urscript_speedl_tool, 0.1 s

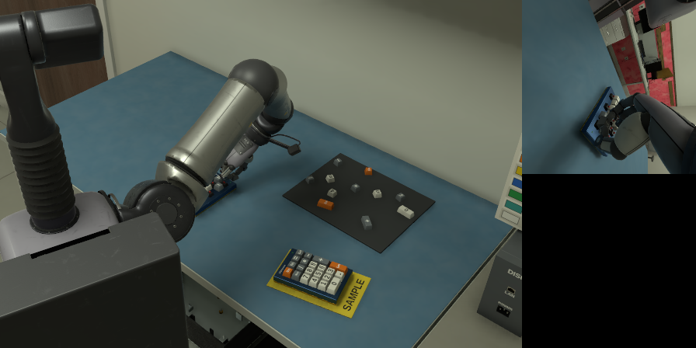R -60 938 1166, -22 94 26, -75 0 -66, 5, tips 14 26 91, 15 50 92, 5 37 57, -8 35 51. Base. Camera 1787, 1 62 78, 100 -1 0

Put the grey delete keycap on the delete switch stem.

speedl(in_tool([-0.026, 0.012, 0.021, -0.03, -0.01, -0.08]), a=5)
rq_move(251)
set_thumb([0.000, 0.000, 0.000])
set_index([0.000, 0.000, 0.000])
set_middle([0.000, 0.000, 0.000])
set_ring([0.000, 0.000, 0.000])
set_base([0.000, 0.000, 0.00])
